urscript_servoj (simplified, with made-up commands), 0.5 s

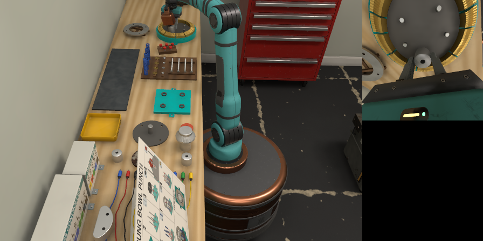R joints 46 7 94 0 78 -136, 527 -481 70, 0 0 -100, -100 -1 0, 41. Camera -95 1352 1061, 22 -71 -67, -95 -30 1
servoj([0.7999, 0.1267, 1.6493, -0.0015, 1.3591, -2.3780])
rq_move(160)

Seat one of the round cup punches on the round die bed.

servoj([0.8024, 0.1293, 1.6603, 0.0058, 1.3471, -2.3822])
rq_move(253)
